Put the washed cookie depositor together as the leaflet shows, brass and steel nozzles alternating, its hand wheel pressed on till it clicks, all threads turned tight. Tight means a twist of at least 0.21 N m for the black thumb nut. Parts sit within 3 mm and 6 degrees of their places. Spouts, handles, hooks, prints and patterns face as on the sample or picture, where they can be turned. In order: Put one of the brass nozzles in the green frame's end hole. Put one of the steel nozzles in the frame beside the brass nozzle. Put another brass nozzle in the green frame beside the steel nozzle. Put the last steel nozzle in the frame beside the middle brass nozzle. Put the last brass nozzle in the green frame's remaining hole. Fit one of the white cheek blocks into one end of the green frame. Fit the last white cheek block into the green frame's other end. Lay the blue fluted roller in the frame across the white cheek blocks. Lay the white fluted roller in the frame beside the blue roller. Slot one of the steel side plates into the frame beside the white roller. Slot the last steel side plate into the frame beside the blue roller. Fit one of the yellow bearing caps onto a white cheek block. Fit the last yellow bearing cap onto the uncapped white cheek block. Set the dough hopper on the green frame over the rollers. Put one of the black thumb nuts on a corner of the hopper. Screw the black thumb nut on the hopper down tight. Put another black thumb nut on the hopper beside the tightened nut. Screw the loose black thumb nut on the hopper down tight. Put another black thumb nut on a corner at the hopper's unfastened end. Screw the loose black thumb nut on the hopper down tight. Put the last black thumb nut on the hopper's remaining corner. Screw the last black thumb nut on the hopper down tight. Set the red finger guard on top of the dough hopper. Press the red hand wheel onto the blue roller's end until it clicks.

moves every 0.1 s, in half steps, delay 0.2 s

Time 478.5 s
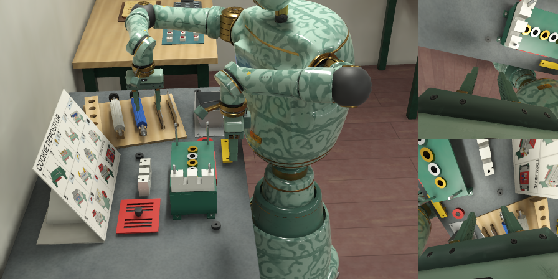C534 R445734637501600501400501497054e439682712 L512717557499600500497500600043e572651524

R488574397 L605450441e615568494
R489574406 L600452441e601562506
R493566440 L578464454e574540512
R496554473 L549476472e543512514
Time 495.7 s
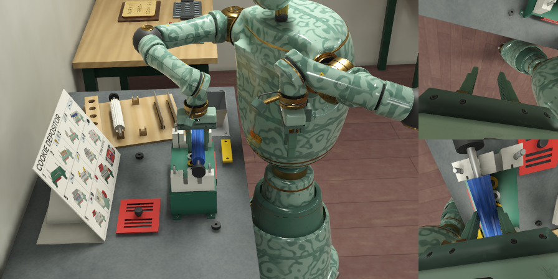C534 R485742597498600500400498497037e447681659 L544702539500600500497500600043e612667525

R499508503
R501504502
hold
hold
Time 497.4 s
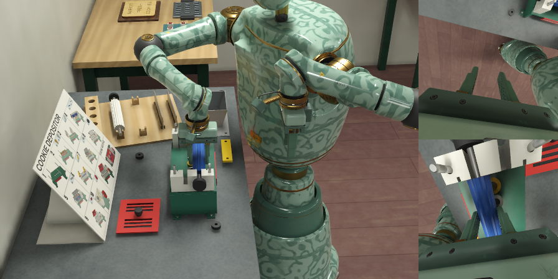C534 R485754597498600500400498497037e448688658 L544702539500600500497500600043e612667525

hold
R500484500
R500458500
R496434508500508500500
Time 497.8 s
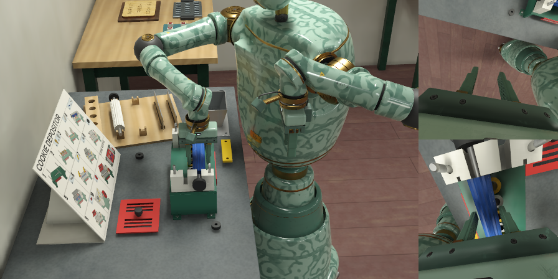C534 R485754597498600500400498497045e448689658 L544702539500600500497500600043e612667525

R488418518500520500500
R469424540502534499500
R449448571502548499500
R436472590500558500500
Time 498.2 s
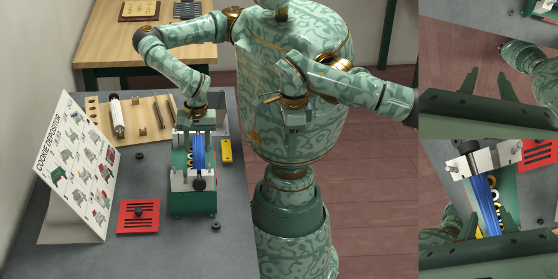C534 R484741599498600500400498504045e446681661 L544702539500600500497500600043e612667525

R430486599502566499500e468510616
R428494600502572499500
R428496600503574501500
R428496600503578501500
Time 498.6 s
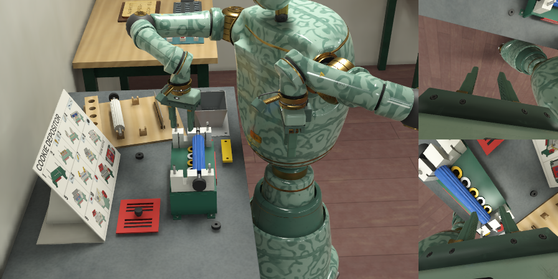C534 R471733616499600500410499544045e439679682 L544702539500600500497500600043e612667525

R431498601503582501500
R431500601503584501500
R428500600503584501500
R428502600502584499500
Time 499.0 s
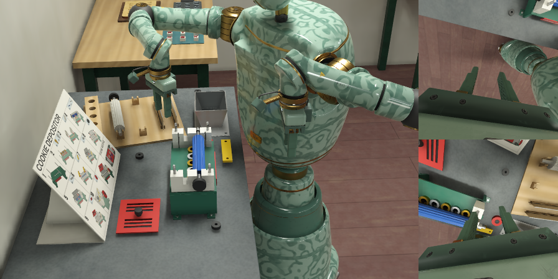C534 R457732635499600500443499582045e439681708 L544702539500600500497500600043e612667525

R428506600501586502500
R428512600501586502500
R430518599503582501500
R428524597503580501500
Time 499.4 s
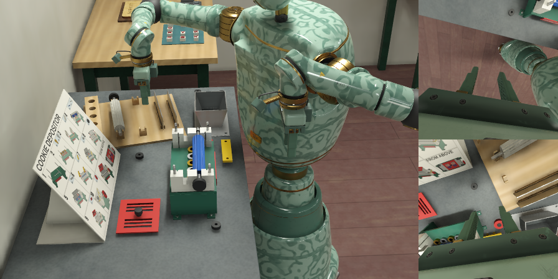C534 R442732656500600500502500600045e446684731 L544702539500600500497500600043e612667525

R428530597501578502500
R432538595501574502500
R433546594501570502500
R436552590501566502500
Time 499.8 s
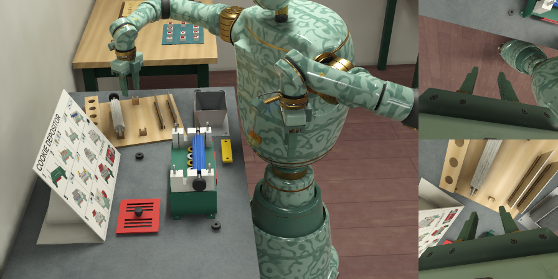C534 R425737679500600500565500576045e455686745 L544702539500600500497500600043e612667525

R438556586501560502500
R450560568501546502500
R474562540501530502500
R490548517501516502500
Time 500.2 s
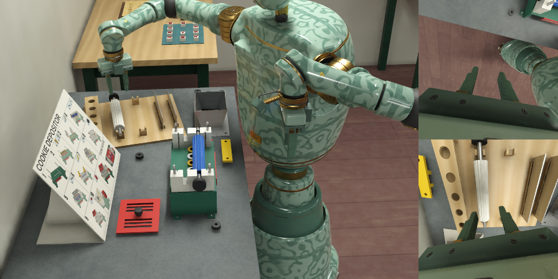C534 R410748698500600500593500536045e461688751 L544702539500600500497500600043e612667525

R498524504
hold
hold
hold
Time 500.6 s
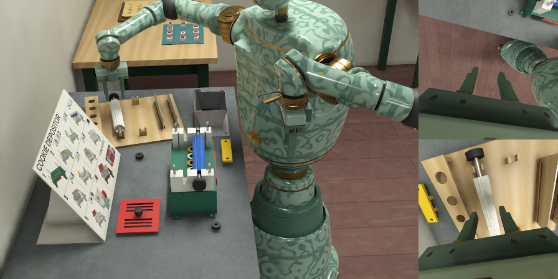C534 R407758704500600500597500522045e461690751 L544702539500600500497500600043e612667525

R500524500500500500515
R497548499
R497560499
R500558500
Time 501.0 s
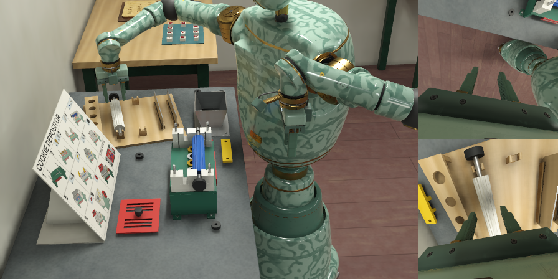C534 R407762703500600500597500522060e460690751 L544702539500600500497500600043e612667525

R502546499
R501530502
R501514502
R500504500
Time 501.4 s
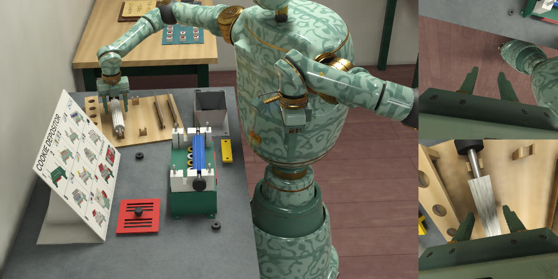C534 R406773703500600500597500523060e459693749 L544702539500600500497500600043e612667525

hold
hold
R502500499500500500466
hold
hold
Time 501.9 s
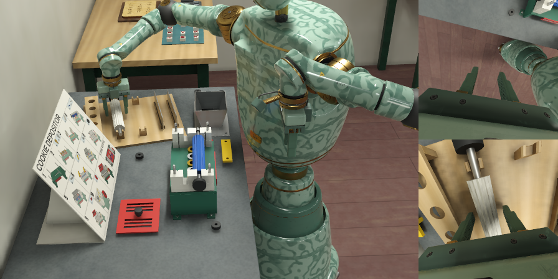C534 R406774703500600500597500523060e458694748 L544702539500600500497500600043e612667525

R501498502
R501494502
R501470502
R502438496500498500500
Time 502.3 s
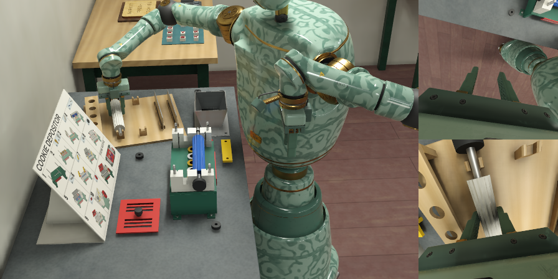C534 R406774703500600500597500523037e458694748 L544702539500600500497500600043e612667525

R507410485499482506500
R512392472497464509500
R525394451493450512500
R536406432492444513500
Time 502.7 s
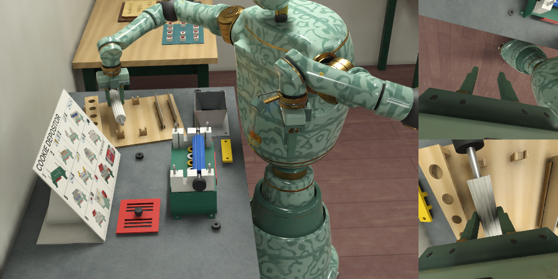C534 R407760701497600500595503532037e460691751 L544702539500600499497501600043e612667525

R542416420490438514500
R547420412487432513500
R551428407483428511500e489488491
R553434403482424510500e483484485
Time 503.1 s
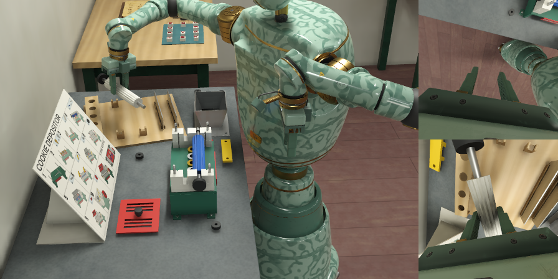C534 R415741687489599491572514568037e462687753 L544702539500600500497500600043e612667525

R558442400478422507500
R562452395477420506500
R565464393477418501500
R569474392476418500500
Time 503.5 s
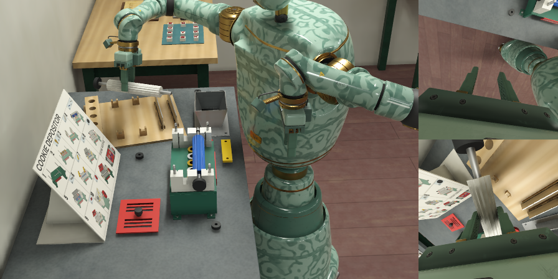C534 R427729666493596473523528593037e459685749 L544702539500600499497501600043e612667525

R571484391475418495500 L500500500
R572492393477418491500
R573498394478420489500
R573502397479422487500
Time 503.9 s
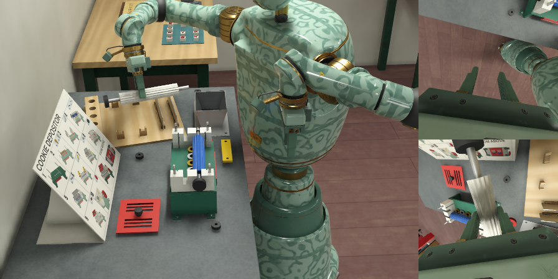C534 R442725643517590460466543584037e450686738 L544702539500600499497501600043e612667525

R572506400483424485500
R572510403486428483500
R570516404488432482500
R569520407490436482500
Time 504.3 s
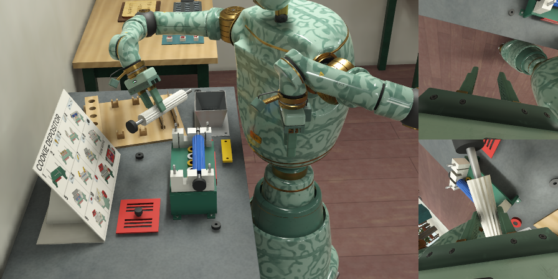C534 R457726621548582469432557547037e440690714 L544702539500600499497501600043e612667525

R567528410494442485500
R560536418495450486500
R540548446498464489500
R520552476498478494500
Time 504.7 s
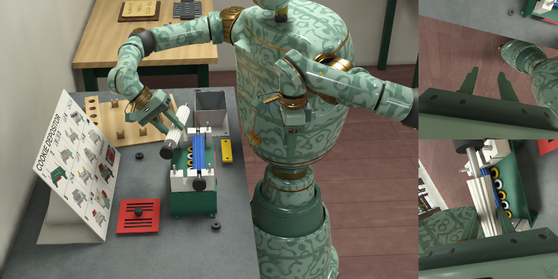C534 R470731604566574489427567513037e439694683 L543702539500600499497501600043e612667525

R507534495501490497500
hold
hold
hold
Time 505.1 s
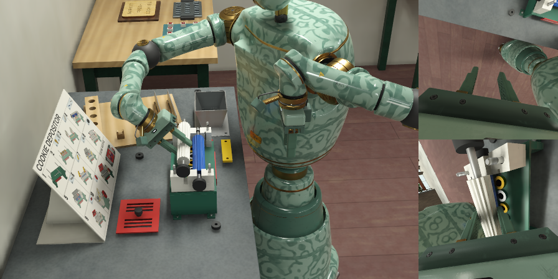C534 R476741596571571503429571498037e444697667 L543702539500600499497501600043e612667525

R499500503499500503500
R501504504501500504500
R501508504
R501510502
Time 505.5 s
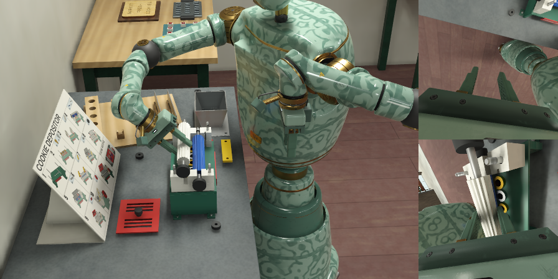C534 R476742596570572502428570498037e444697668 L544702539500600500497500600043e612667525

R500510500
R501508502
R499504503
hold
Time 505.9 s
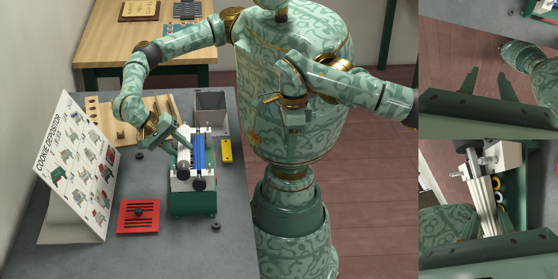C534 R476744596569572503428569498037e444698668 L544702539500600500497500600043e612667525

R501498502503498501500
hold
hold
hold
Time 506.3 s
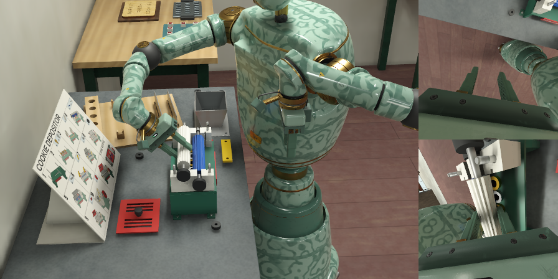C534 R476745597569572503428569498037e444699668 L544702539500600500497500600043e612667525

hold
R500518500
R500536500
R501534502
R494526502
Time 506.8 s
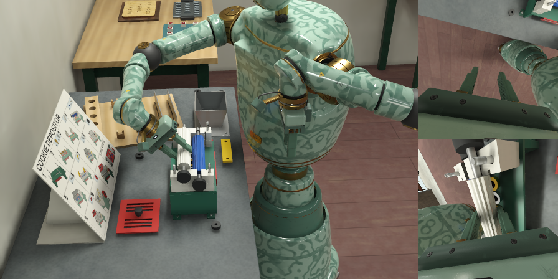C534 R476746597569572503428569498037e444699667 L544702539500600500497500600043e612667525

R494514502
R494510502
R494506502
hold
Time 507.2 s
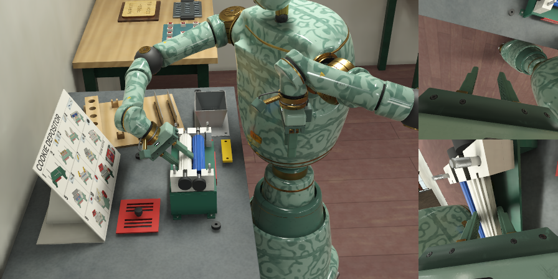C534 R477753597569572503428569498037e445703667 L544702539500600500497500600043e612667525

hold
hold
R494500502499500503510
R494500502499502503508
hold
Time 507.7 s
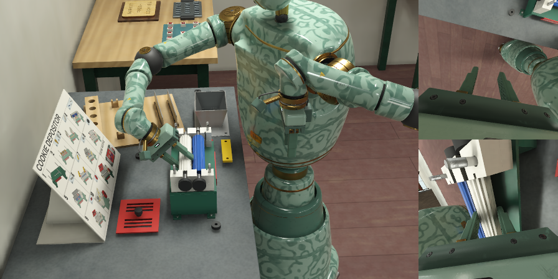C534 R477754597569572503428569498037e446703667 L544702539500600500497500600043e612667525

hold
R493488500
R473468499
R465446502
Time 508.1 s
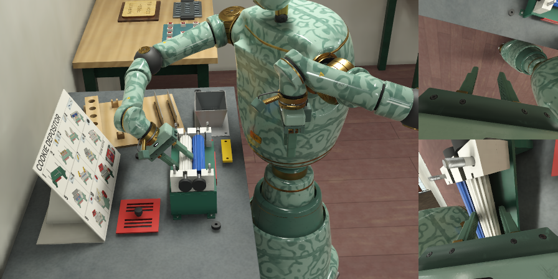C534 R476754597569573502427569498045e445703667 L544702539500600500497500600043e612667525

R473428504499498503500
R478424525500500510500
R474432561499500520500
R466452596499502527500
